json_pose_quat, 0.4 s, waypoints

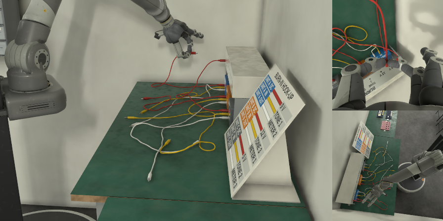R 774 107 194, 63 3 -77, 62 58 53, 3, tips 0 -16 159, 30 95 176, 0 10 161, -30 103 173. Base. Camera -121 -1391 560, 43 83 -35, 89 -46 0
{"arm": {"position": [0.774, 0.107, 0.194], "rotation": [0.293, 0.429, 0.838, 0.167], "gripper": 0.003, "thumb": [0.000, -0.016, 0.159], "index": [0.030, 0.095, 0.176], "middle": [0.000, 0.010, 0.161], "ring": [-0.030, 0.103, 0.173]}, "base": [0.000, 0.000, 0.000]}

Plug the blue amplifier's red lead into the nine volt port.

{"arm": {"position": [0.838, 0.080, 0.221], "rotation": [0.288, 0.348, 0.849, 0.275], "gripper": 0.000, "thumb": [0.000, 0.002, 0.147], "index": [0.030, 0.094, 0.176], "middle": [0.000, -0.017, 0.142], "ring": [-0.030, 0.107, 0.171]}}
